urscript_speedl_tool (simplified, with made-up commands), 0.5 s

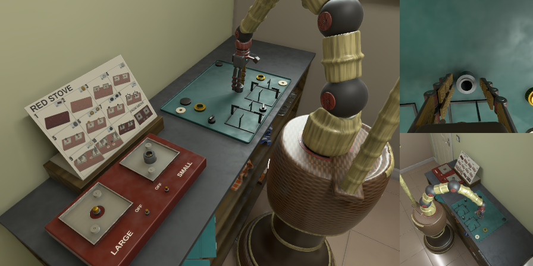R 199 772 1234, 0 100 0, 54 0 84, 59. Base. Camera 816, -1 67 74, 100 2 0

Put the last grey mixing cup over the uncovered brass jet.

speedl(in_tool([-0.001, 0.001, 0.010, 0.00, 0.00, 0.00]), a=5)
rq_move(183)
set_base([0.000, 0.000, 0.000])
